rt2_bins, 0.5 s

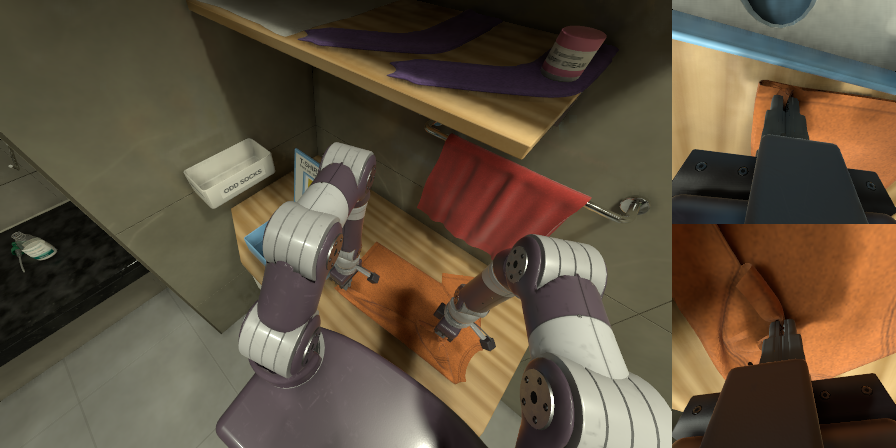R 378 -70 876, -1 0 -100, 99 -12 -1, 3. L 341 243 873, 0 0 -100, 99 -11 0, 4. Base. Head 35 52. Camera 4 44 1695, 50 35 -79, 57 -82 0

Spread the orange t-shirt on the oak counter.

0 131 128 127 128 128 128 250 129 128 128 128 128 128 250 128 128 128 128 128
